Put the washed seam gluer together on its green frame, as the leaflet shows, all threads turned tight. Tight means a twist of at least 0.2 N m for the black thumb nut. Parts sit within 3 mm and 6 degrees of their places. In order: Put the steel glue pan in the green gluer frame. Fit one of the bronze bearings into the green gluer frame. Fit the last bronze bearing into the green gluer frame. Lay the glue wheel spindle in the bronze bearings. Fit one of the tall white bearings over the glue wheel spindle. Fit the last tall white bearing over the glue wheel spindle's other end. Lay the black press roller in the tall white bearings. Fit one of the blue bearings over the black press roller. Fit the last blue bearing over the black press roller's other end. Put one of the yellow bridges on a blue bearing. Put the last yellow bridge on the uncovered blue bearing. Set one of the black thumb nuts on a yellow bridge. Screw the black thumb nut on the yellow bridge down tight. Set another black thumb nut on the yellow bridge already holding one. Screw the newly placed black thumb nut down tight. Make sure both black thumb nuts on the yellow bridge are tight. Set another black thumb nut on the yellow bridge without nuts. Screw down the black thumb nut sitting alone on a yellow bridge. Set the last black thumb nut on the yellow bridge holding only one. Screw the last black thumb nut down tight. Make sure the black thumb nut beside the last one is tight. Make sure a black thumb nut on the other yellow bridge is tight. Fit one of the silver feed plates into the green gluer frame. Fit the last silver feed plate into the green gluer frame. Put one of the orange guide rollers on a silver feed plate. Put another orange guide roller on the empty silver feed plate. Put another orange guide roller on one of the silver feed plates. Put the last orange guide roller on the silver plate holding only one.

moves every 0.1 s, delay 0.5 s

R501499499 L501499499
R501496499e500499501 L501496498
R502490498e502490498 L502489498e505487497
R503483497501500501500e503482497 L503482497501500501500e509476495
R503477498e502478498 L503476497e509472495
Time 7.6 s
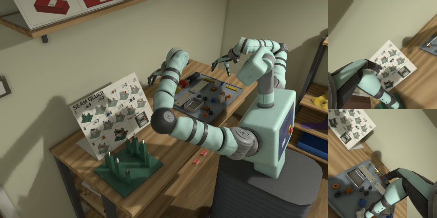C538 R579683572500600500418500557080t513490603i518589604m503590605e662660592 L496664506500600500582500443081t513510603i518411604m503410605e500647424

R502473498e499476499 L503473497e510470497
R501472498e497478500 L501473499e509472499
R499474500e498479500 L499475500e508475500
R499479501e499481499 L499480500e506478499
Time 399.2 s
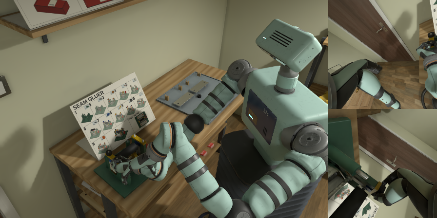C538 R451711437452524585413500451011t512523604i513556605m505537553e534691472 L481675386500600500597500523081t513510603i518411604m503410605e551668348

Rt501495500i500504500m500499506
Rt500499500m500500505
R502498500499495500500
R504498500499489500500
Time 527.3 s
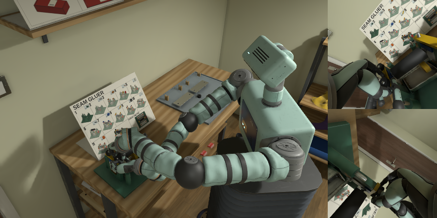C538 R451710436449524582415500447021t513516604i513562605m506537562e527691478 L451709438500600500586500449019t513483604i513438605m506464562e520649372

R503499503500481500500 L502498500500481500500
R502498503500481500500 L502498500500481500500
R502498503500481500500 L502499500500481500500
R502498503500482500500 L501498501500482500500
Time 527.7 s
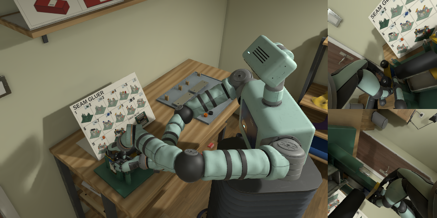C538 R452710436430524567431500428021t513516604i513562605m506537562e524692491 L451709437500600500596500472020t513484604i513438605m506464562e520646375

R502498503500488500500 L501498501499488500500
hold
R501499500500499500500
Rt500502500 Lt500499500i500501500
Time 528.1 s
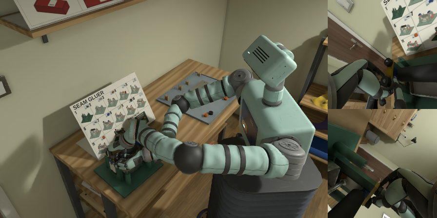C538 R452710437412524541458500409021t513516604i513562605m506537562e520688510 L451709437500600500600500505021t513484604i513437605m506464562e519643382

Rt500505500i500496500 Lt500495500i500504500
hold
R501498500t500505500i500496500 Lt500496500i500504500
Rt500504500i500496500 Lt500496500i500504500
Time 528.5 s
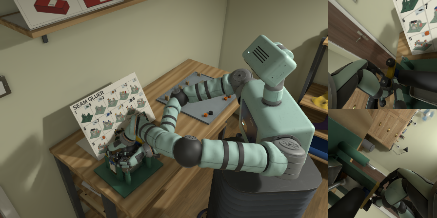C538 R452710437408524531468500405021t513516604i513562605m506537562e520685515 L451709438500600499599500516021t513484604i513437605m506464562e519643385

Rt500504500 Lt500496500i500504500
Rt500504500i500501500 Lt500499500i500500501
Rt500510497i501490497 Lt501489497i502511497m500500499
Rt502524491i503476491m500499498 Lt502475491i504525490m500500498
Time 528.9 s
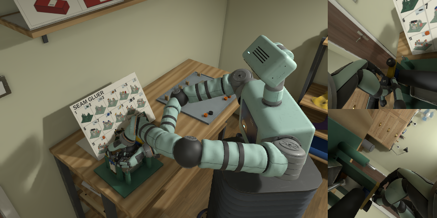C538 R452711437408524531468500405015t513520605i513559605m506537562e520685515 L451709437500600499599500516014t513479604i513441605m506464562e519643385

Rt504535482i506465482m500500497 Lt504464482i506536480m500500497
Rt505535482i507465482 Li507534481m500500497
R501498499500504500500t505536481m500500497 L502498499500504500500t504464481i507535481m500500497
R500498498500510500500 L502498500500509500500m500500497
R500499498500513500500m500500497 L501498500501512500500e500502492
R500498498500513500500 L501499500501513500500i507536480m500500497
R499498499500513500500 L501499499500513500500
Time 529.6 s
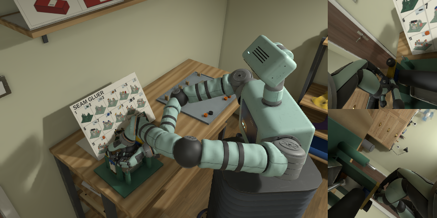C538 R452711437408524531468500405009t513525604i513556604m506537560e520685515 L451709437500600499599500516009t513476604i513445605m506464560e519643385

R498499499500513500500m500500498e502505476 L501499499500513500500
R498499499500514500500 L501498499500513500500t501466482m500499498
R498499500500514500500 L501498500500513500500
R498499500500514501500m500501498 L501499500500513500500t498470486i506532484
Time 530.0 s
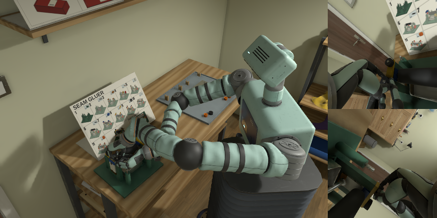C538 R452710437413524543455500411009t513525604i513555604m506537557e521689507 L451709438500600500600500502008t515475604i513445605m506464556e519643381

R498499501500514501500 L501498500500512500500t497472488i506530486m500499499
R498499502500510500500t506538479i506469484 L501499502500508500500t499468485i507533483
Rt505535482i505473487 L501499502t500466482i507536479
Rt504531486i504477490
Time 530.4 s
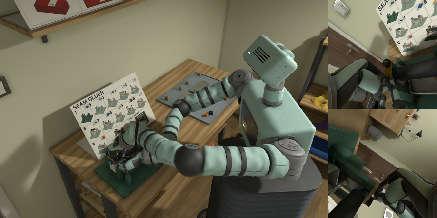C538 R452710436423525559439500421009t512524604i513554604m506537554e522692497 L451709437500600500598500482008t517475604i513445605m506463554e519645376

Rt503526489i503481492m500500501
R500499502500500500500t503521492i503485495m500499502
Rt503516495i502490497
Rt502510497i501495499m500499503
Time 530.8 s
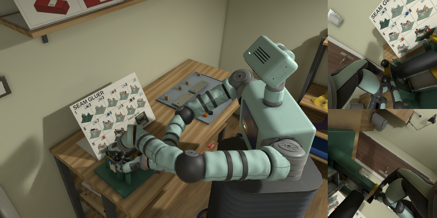C538 R452710435433525570428500431007t513525604i513552604m506538553e524693490 L451709437499600500595501468009t516475604i512444605m506462552e520647374

R500499502t502506499i500499500m500500503
R501499501m500500503
hold
Rt501508498i500496499m499500502 Lt499465482
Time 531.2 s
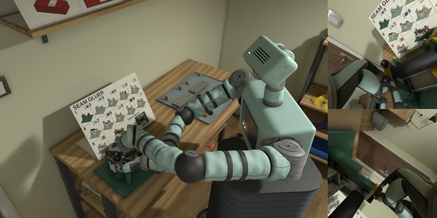C538 R453710435433525570428500431008t513525604i514553604m506537554e524693489 L451709437500600500595500468009t516475604i512445605m506462552e520647374

hold
hold
hold
hold
hold
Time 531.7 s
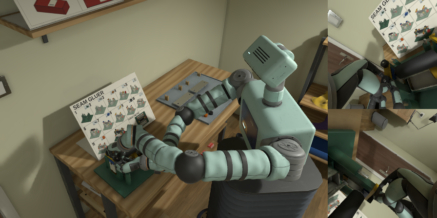C538 R453710435433525570428500431009t513524604i513554605m505537559e524694489 L451709437500600500595500468009t516475604i513445605m506462552e520647374

hold
Rt501505499i500497500 Lt498476490i505526489
Rt500501500i500499500 Lt499494499i501507499
Rt500499500i500501500 Lt500501500i500499500
Rt500499500i500501500 Lt500501500i500499500
Rt500498500i500502500 Lt500501500i500499500
R501498501t500498500i500503500 Lt500502500i500498500
Rt500494500i500507500m500500501 Lt499507500i500494500m500501502
Rt501494499i500507500m500500502 Lt498508500m500501505
Ri500504500 Li501498500m500500506
Rt500498500m500500502 Lt498502500m500500505
Rt500500501 L501496500t499499500m499500505
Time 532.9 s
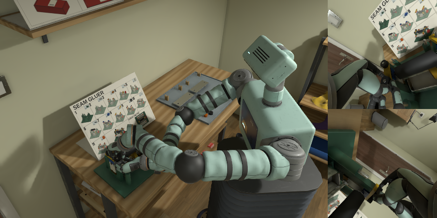C538 R453711435433525570428500431013t512521605i513557605m505537559e524694489 L451709437500600500595500468013t515478604i512442605m506462552e520646374

Rt500501500 L501489501
Rt500501500m500500501 L502481501
L502472501m500500501
L502464500
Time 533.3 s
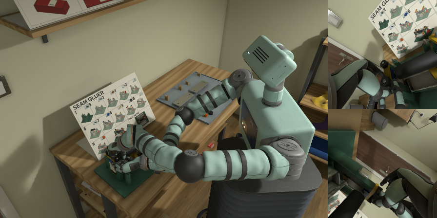C538 R453710435433525570428500431022t513515604i513563605m505537560e525694489 L451709437500600500595500468022t514485604i512437605m506463557e520646374

L502459498
L503458494500499500500
L507461487500497500500
L510467477500496500500
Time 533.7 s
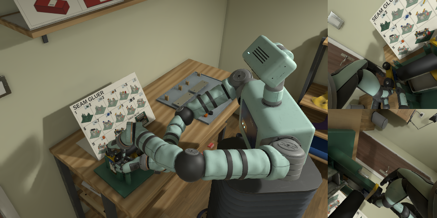C538 R453710435433525570428500431022t513515604i513563605m505537562e525694489 L451704437500600500595500468021t513484604i513438605m505463562e520643374

L513475466500494500500e514480474
L517483457500492499500e517483468
L518490453500491499500
L518495452499490499500
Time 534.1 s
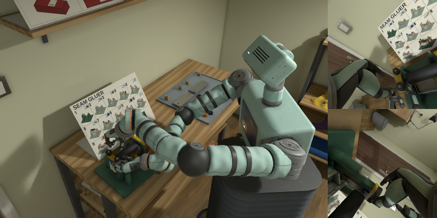C538 R453710435433525570428500431022t513515605i513563605m505537562e525694489 L452686435499600500595501469021t513484604i513438605m505463562e523634370

L518496451499490499500
L518497453500491500500
L517497457500491500500
L515497461499492499500
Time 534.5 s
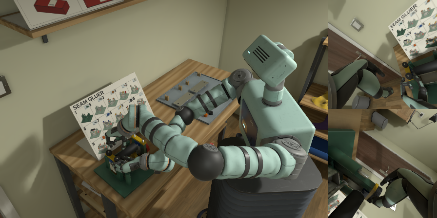C538 R453710435433525570428500431022t513515605i513563605m505537562e525693489 L458677419499600500598501479021t513484604i513438605m505463562e531626355

L513497468499494499500
L510498475499495499500
L507498482499496499500
L505498489500497500500
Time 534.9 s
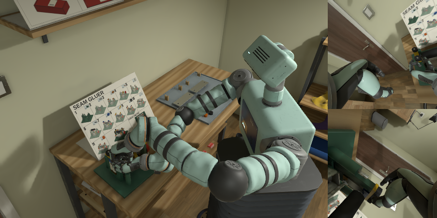C538 R453710435433525570428500431022t513515605i513563605m505537562e525693489 L465676398499600501600501493021t513484604i513438605m505463562e542625340

L503498496
L502498500
hold
hold
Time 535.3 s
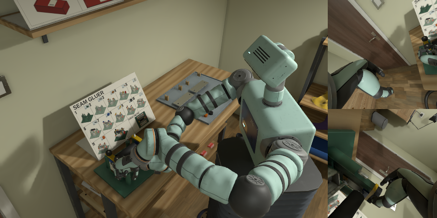C538 R453710435433525570428500431022t513515605i513563605m505537562e525693489 L470675384500600500600500502021t513484604i513438605m505463562e549625334

R499492504500501500500
R498486506499501499500
R499484504496500496500
R500483502493500494500
R501484502491500492500
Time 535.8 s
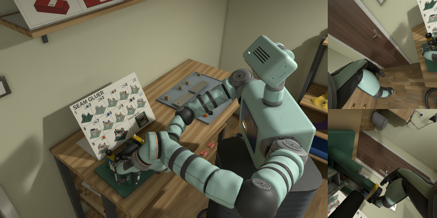C538 R453710435433525570428500431022t513515605i513563605m505537562e525693489 L471675382500600500600500504021t513484604i513438605m505463562e550625333

R501486502490500491500
R500487502490500491500
R500489502491500491500
R501490501492500493500
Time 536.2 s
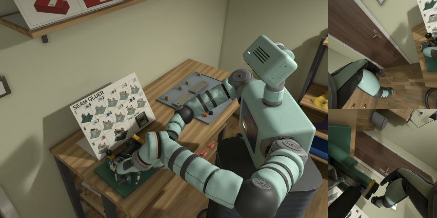C538 R452706436434528570427500431022t513515605i513563605m505537562e524692490 L471675382500600500600500504021t513484604i513438605m505463562e550625333

R501491501493500495500
R501494501495500496500
R501496502497500497500
hold
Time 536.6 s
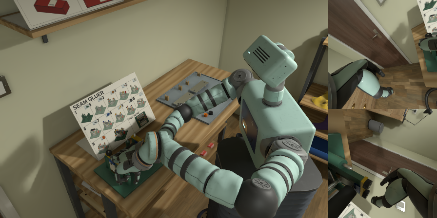C538 R452701436440549563427500431022t513515605i513563605m505537562e522690491 L471675382500600500600500504021t513484604i513438605m505463562e550625333

R501498501
R501498501
hold
hold
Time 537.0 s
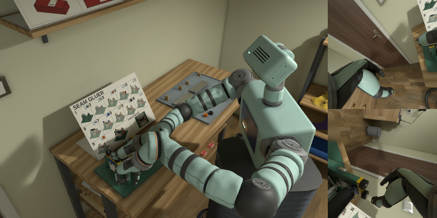C538 R452699436444559559427500431022t513515605i513563605m505537562e522690491 L471675382500600500600500504021t513484604i513438605m505463562e550625333

Rt500497500i500504501m500500503
Rt500490501i501512502m499502517
Rt500481500i504517501m499519535
Rt500478498i506519498m500546537
Ri505514498m501545524
Rt500491498m501534507
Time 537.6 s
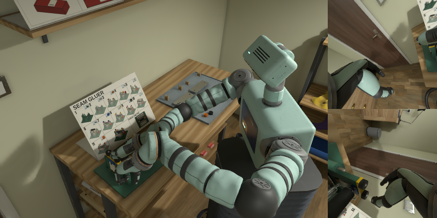C538 R452698436445560558427500431023t513515605i513564605m505537563e522690491 L471675382500600500600500504021t513484604i513438605m505463562e550625333

Rm501516500
Ri501501500
R501497501t500499500
R502491501e505500494 L502492501e499500500
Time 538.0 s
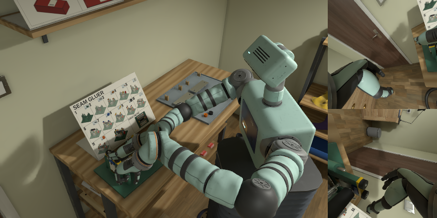C538 R452698436445560558427500431074t513493604i518586605m504574605e522690491 L471675382500600500600500504021t513484604i513438605m505463562e550625333

R502483501e513499487 L502482501e499498499
R502476501500500501500e518494483 L503475501e498495499
R503474501e518489483 L503474501e498493500
R502477501e517487484 L501477501e497493501
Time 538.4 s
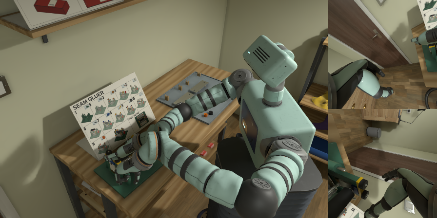C538 R451698436445560558427500431080t513489603i520589604m505589605e522689491 L471675382500600500600500504021t513484604i513438605m505463562e550625333

R500483501e516487485 L500483502e496495501
R500491501e515491486 L499491501e496499501
R500498501e511498489 L499498501e496504500
R501500501500500500500 Le498505500
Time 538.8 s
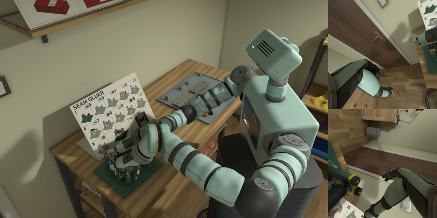C538 R452688436445560558428500431080t513489603i520589604m505589605e529687485 L471665382500600500600500504021t513484604i513438605m505463562e550622332

R501500502
hold
hold
R502489502e495493501
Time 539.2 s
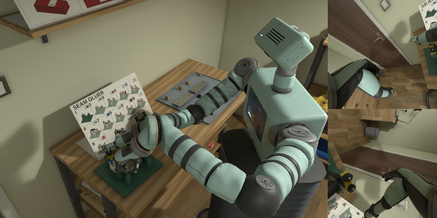C538 R452684436445560558428500431080t513489603i520589604m505589605e536684479 L471661382500600500600500504021t513484604i513438605m505463562e549621332

R503481504t500508501i500497501m500497500e490489505
R507478513498500499500t500514501i500492501m500491500e490493513
R513479524497500497500t500516501i500488501m500487500e492500521
R519486537496501496500t500514500i500489500m500488500e495508532
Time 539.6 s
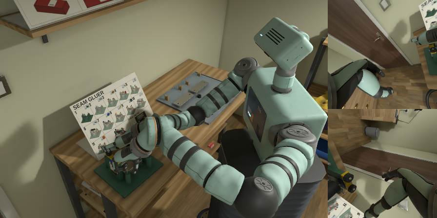C538 R451685436445560558427500431080t513489603i520589604m505589605e536685479 L471661382500600500600500504021t513484604i513438605m505463562e549622332

R524493546495501496500t500513500i500490499m500488500e498513542
R527497550495500495500t500506500i500490500m500488500e501512547
R527498550495500495500t500503500i500501500m500499500e506513542
R527499550495501495500t500508500i500499500m500499500e513517531
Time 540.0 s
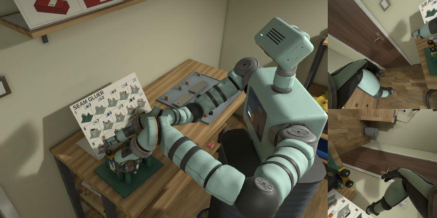C538 R454678440446562557428500431071t513499604i520583606m505583605e533683482 L471661381500600500600500504021t513484604i513438605m505463562e549622332

R527501550495501494500t500501500i500497500m500498500e518520522
R528503549496501494500t500501500m500495500e520520519
R528505548496501494500i500495500m500495500
R528507548495501494500t500502500i500499500m500499500
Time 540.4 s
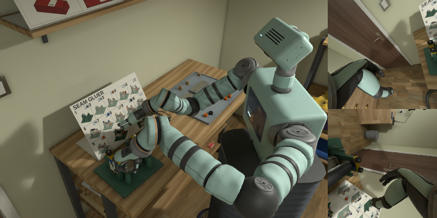C538 R465676462450570551428499431044t513512604i520570606m505568605e533689504 L471661382500600500600500504021t513484604i513438605m505463562e549622332

R528509548495501495500t500509498i500496499m500497499
R529511548495501495500t500501500i500499500m500499500
R529513547495501494500t500497500i500498500
R529515545495501494500t500495501
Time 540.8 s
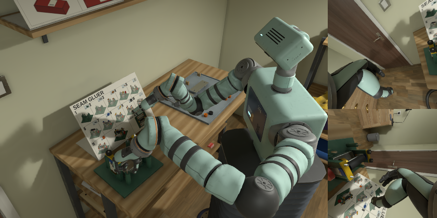C538 R477678483456577546428500431039t513515604i520567605m505566605e542699513 L471661382500600500600500504021t513484604i513438605m505463562e549622332

R529516544495501495500
R530518544495501495500e536511523
R530519544495501494500e537509519
R529520543495500494500e537507517
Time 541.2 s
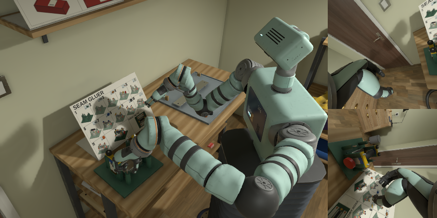C538 R490683503462584539428499431034t513517604i520565605m505564605e554706522 L471661382500600500600500504021t513484604i513438605m505463562e549622332

R529520543495500495500e537506514
R529520542495501495500e536505511
R529520542496501495500e533502510
R529520541496500495500e531500509
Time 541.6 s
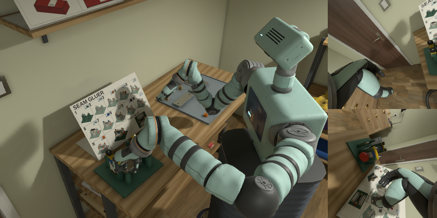C538 R502691522469589532427499431037t513515605i520564605m505564605e570711532 L471661382500600500600500504021t513484604i513438605m505463562e549622332

R529520541495500495500e528499509
R529519542495501494500e525497509
R529519541496501494500e522495510
R529519541496500495500e520494509
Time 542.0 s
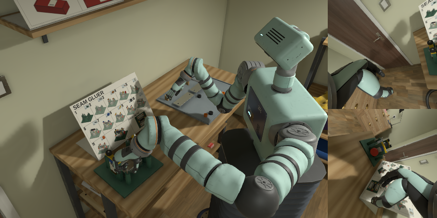C538 R515701541475594525427499431037t513515605i520564605m505564605e587714537 L471661382500600500600500504021t513484604i513438605m505463562e549622332

R529520541496500495500e517494511
R529520541496500495500e513492512
R528520541495500495500e510491513
R528519541496501495500e507489515
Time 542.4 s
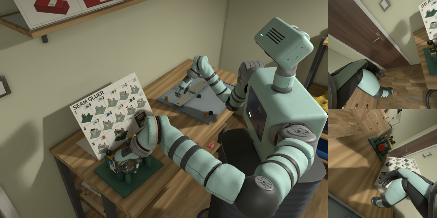C538 R528710559483597517427499432037t513515605i520564605m505564605e598712541 L471661382500600500600500504021t513484604i513438605m505463562e549622332

R528519540496501495500e509487518
R528518538496500495500e509484521
R525517536497500495500
R520516529498500496500
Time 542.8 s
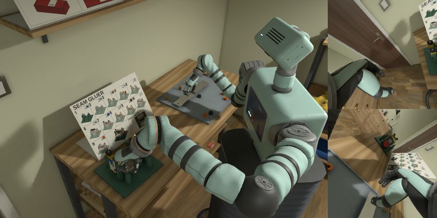C538 R539719576489599510427499431037t513515605i520564605m505564605e604710545 L471661382500600500600500504021t513484604i513438605m505463562e549622332

R515514521498500497500
R509513512
R504511504
R501506500501500499500
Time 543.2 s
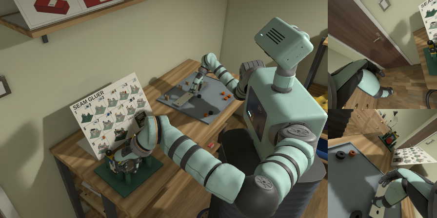C538 R553729595497600502427499432037t513515605i520564605m505564605e608702555 L471661382500600500600500504021t513484604i513438605m505463562e549622332

hold
hold
hold
hold
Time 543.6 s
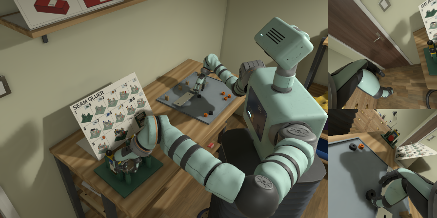C538 R557735601499600499427499432037t513515605i520564605m505564605e606700557 L471661382500600500600500504021t513484604i513438605m505463562e549622332

hold
R501499497
hold
R500498498
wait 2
